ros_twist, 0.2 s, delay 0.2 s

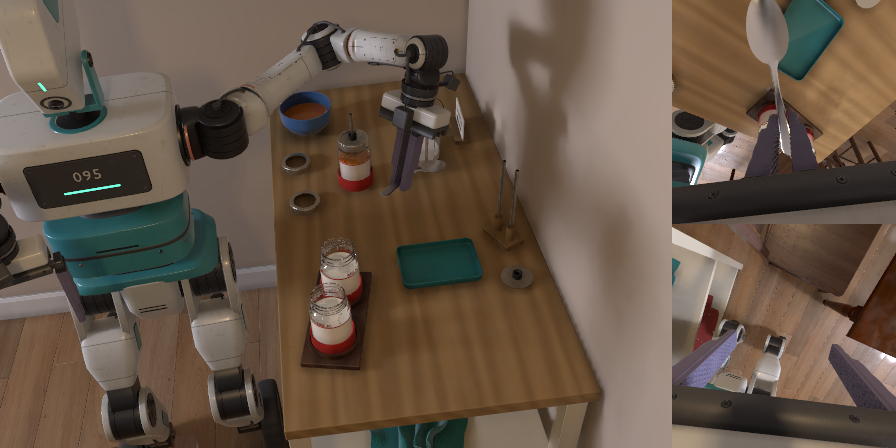R 370 -101 262, 0 0 -100, 20 -98 0, 128. L 136 565 240, 19 -24 -95, 80 60 0, 13. Base. Camera 1233 322 1163, -74 7 -67, 17 98 -8

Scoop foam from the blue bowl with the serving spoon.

right_twist: {linear: {x: 0.002, y: 0.004, z: 0.000}, angular: {x: 0.00, y: 0.00, z: 0.00}}
right_gripper: {position: 0.128}
left_twist: {linear: {x: 0.000, y: 0.000, z: 0.000}, angular: {x: 0.00, y: 0.00, z: 0.00}}
left_gripper: {position: 0.000}
cmd_vel: {linear: {x: 0.000, y: 0.000}, angular: {z: -0.09}}
